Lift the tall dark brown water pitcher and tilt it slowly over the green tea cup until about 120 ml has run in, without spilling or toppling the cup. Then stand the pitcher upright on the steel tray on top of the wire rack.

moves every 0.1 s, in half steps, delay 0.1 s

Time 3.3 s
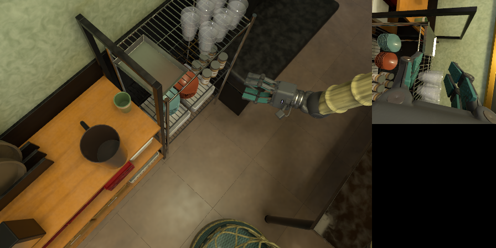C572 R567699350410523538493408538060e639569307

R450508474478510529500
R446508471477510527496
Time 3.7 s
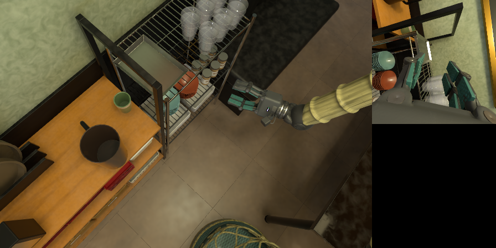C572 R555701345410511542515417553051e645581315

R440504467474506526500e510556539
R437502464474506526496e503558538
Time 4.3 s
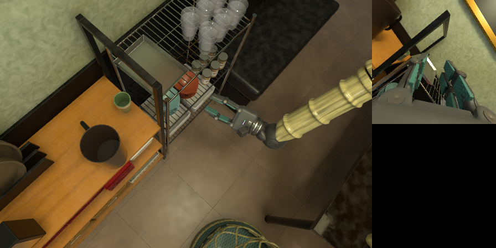C572 R536702334412501548539442572038e645596326

R419494454467504521500e449540524
R417494453467504519500e441534521
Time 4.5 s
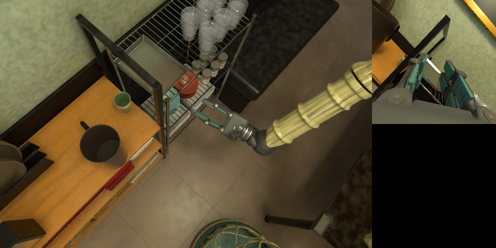C572 R525701329414499550546458578038e638604330

R416492451468504516500e431526517
R414490452467506514500e424520511
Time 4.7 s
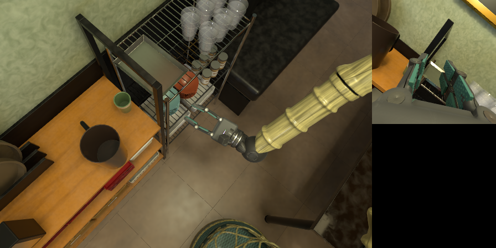C572 R516700324415500552550471582038e631607332

R410490452466506512500e419514504
R410490452465508511500e417510499
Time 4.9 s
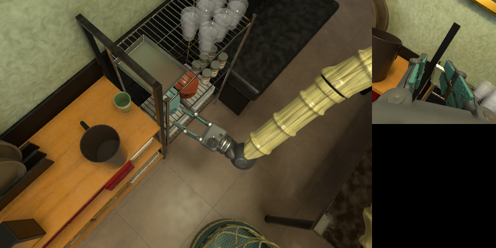C572 R507699319416503555553484583038e622608332

R409490454464508507500e416504492
R409490456465510504500e417502490
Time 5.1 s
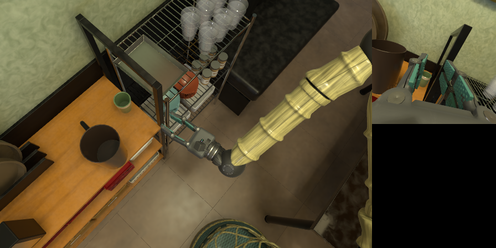C572 R499698315418507556556494583038e617609332

R411490460467512503500e418500485
R410492463466514502500e418498481
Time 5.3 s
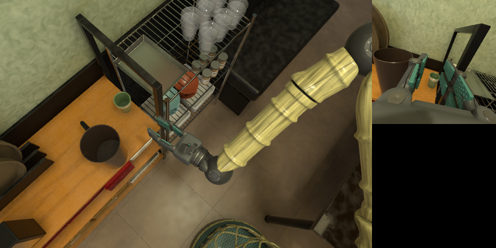C572 R487697310421514559561509579038e604609330

R410492467467516499500e418496476
R412492468469518498500e423496477
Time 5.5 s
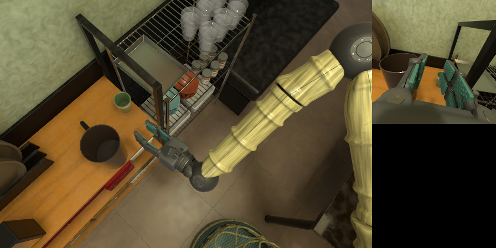C572 R477696306425522562566518573038e595609328

R414492472469520498500e420496471
R416494477470522496500e421498469
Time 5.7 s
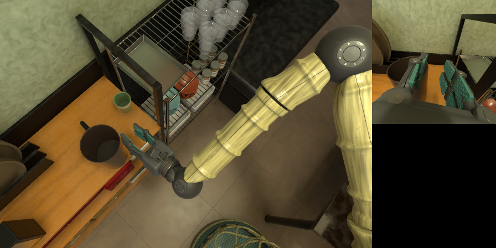C572 R468695303430530565571526565038e586608325

R418496481473524492500
R419498485475526491500
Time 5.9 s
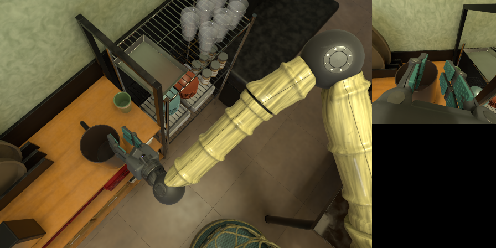C572 R461695302435537566576530558038e581608323

R421500488478528490500
R424502491480530489500
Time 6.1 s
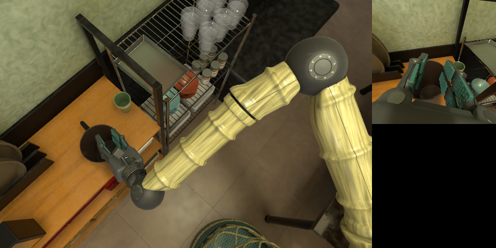C572 R452695300443545569582532547038e573609319

R427504497482530488500
R428504500484530487500
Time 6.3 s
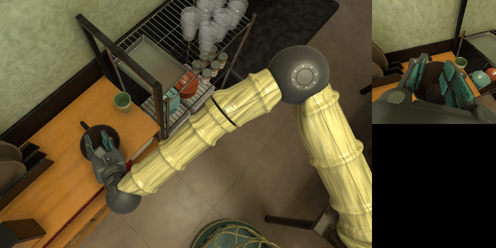C572 R443695299454553571589531534038e564610315

R432506503487532486500
R433508505491532484500
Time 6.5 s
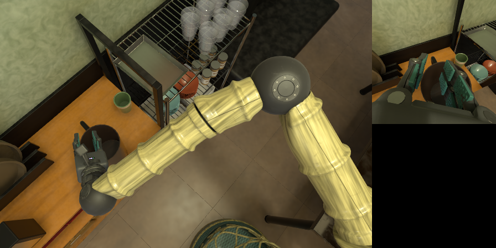C572 R434696300469561573595527518038e550614307

R434508509494532485500
R436510512496534485500
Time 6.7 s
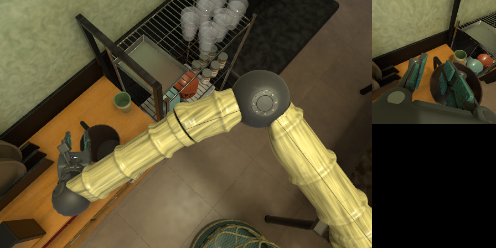C572 R426697301482564574598521506038e541618300

R440512517499532483500
R441514519502532484500
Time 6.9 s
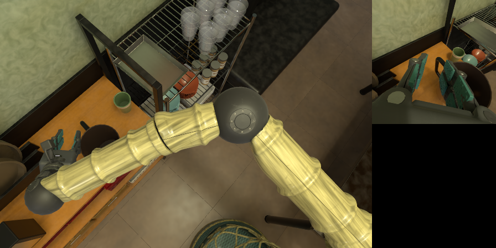C572 R420698303496566575599515493038e531623292

R449514518504528485500
R457512516505524487500
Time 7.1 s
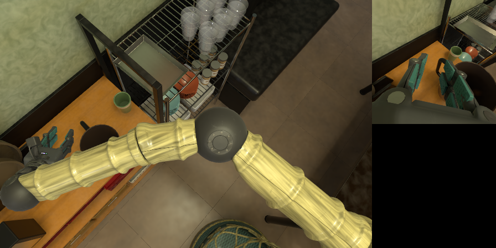C572 R414700305508566575598509482038e523630283

R470506515506518489500
R481504511506510493500
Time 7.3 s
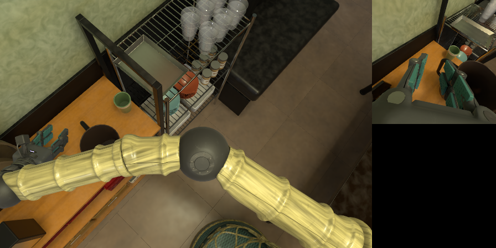C572 R410701306517564575597504474038e516636276

R490502507503504497500
R498498505502502499500
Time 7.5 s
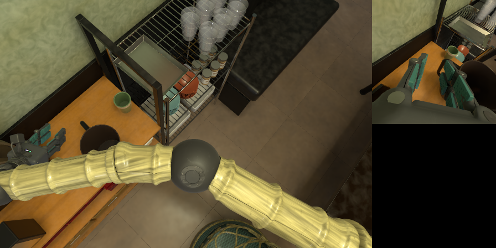C572 R409702307519563575596503472038e515638273

hold
R500500500
